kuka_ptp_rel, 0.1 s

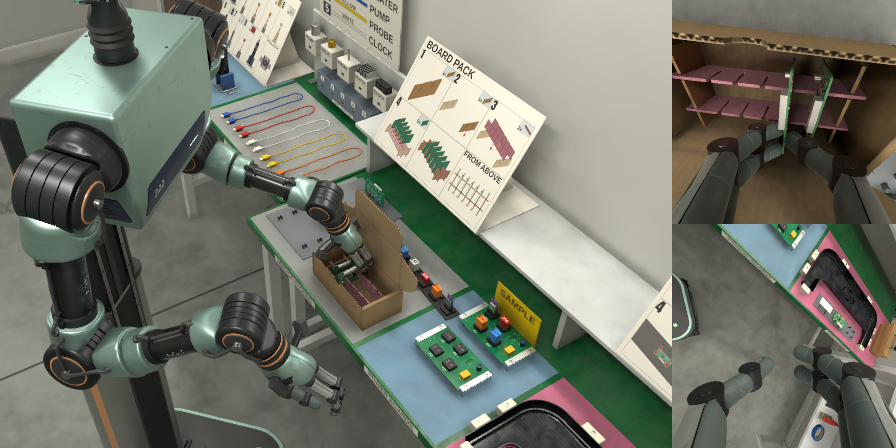R joints -10 6 131 13 -92 9, 440 -216 291, 47 15 -87, 89 -8 46, 20, tips 0 -19 145, 12 18 146, -12 18 146. L joints -20 10 99 -5 -61 -33, 370 340 64, 31 22 -93, -76 65 -10, 1, tips 0 10 145, 12 -7 147, -12 -9 146. Torso joints 909. Base. Camera 656 -916 1341, -20 72 -67, 96 26 0

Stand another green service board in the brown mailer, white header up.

R: GRIP(20.4)
L: GRIP(2.7)
